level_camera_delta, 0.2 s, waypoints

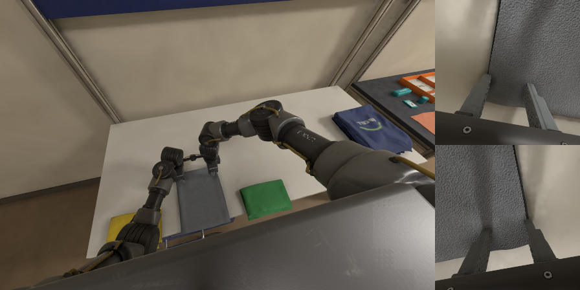R -33 766 384, 0 100 0, -25 0 97, 45. L -188 766 344, 0 100 1, 24 1 -97, 46. Base. Head -14 54. Camera 1604, 0 81 58, 100 0 0

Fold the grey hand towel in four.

R501503499500502500496 L500503500500500500496 B501500500 E496499
